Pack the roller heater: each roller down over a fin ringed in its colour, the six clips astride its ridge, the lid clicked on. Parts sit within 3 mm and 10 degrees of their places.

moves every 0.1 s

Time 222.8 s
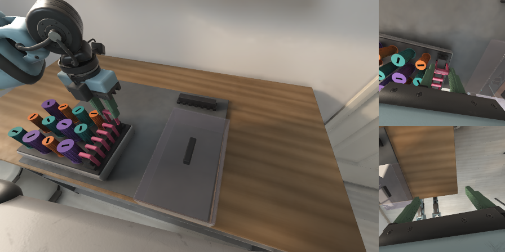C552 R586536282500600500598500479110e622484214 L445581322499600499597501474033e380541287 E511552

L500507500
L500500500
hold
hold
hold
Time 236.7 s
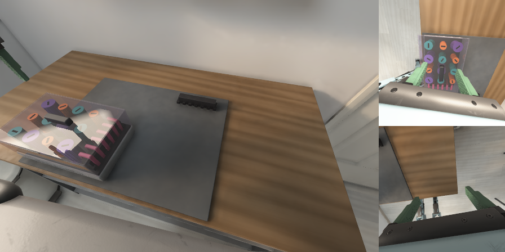C552 R586536282500600500598500479110e622484214 L398556318499600500542501591069e361534260 E511552

L482489504500504501500e499488493
L481487504500504500500e499486492
L482489504500505500500e499490494
L488492503e500493497
L495497502
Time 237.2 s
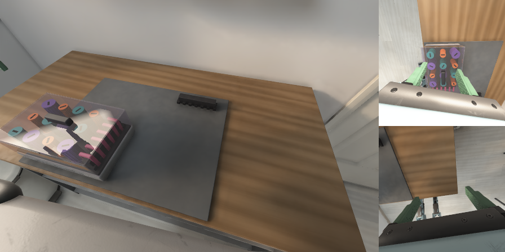C552 R586536282500600500598500479110e622484214 L390550320499600499549501587069e361528258 E511552

L499499501
hold
hold
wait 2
L500500500500501500500
hold
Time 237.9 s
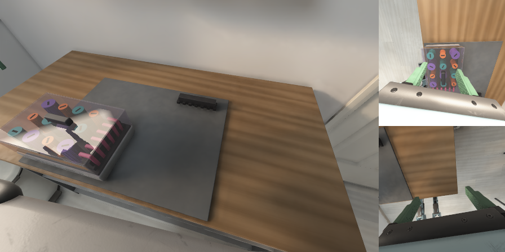C552 R586536282500600500598500479110e622484214 L389550320498600499550501587069e361528258 E511552

hold
hold
hold
hold
hold
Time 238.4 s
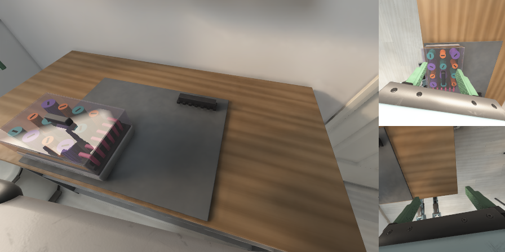C552 R586536282500600500598500479110e622484214 L389550320498600499550501587069e361528258 E511552

hold
hold
hold
hold
hold
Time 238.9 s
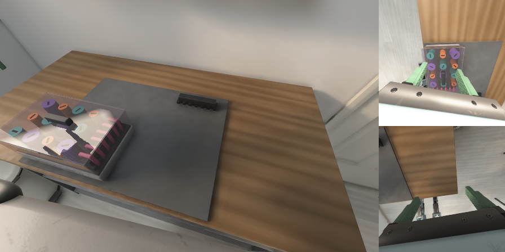C552 R586536282500600500598500479110e622484214 L389550320498600499550501587069e361528258 E511552

done
